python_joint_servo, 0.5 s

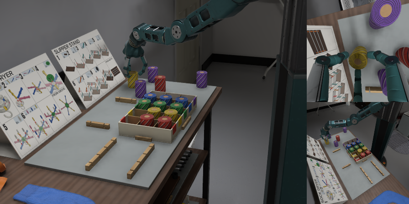R joints 46 50 37 -14 -39 -161, 513 -486 87, 9 -14 -99, -52 84 -16, 54, tips 0 -35 153, 31 18 153, -31 18 153. Torso joints 688. Base. Camera 341 1418 729, 4 -92 -39, -100 -3 -2
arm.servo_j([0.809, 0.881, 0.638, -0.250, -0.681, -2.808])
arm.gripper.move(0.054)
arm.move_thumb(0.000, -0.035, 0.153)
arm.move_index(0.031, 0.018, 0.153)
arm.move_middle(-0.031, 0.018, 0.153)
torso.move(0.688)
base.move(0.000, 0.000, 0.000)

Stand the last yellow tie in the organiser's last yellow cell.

arm.servo_j([0.805, 0.877, 0.628, -0.269, -0.663, -2.794])
arm.gripper.move(0.031)
arm.move_thumb(0.000, -0.024, 0.150)
arm.move_index(0.020, 0.011, 0.149)
arm.move_middle(-0.018, 0.010, 0.149)
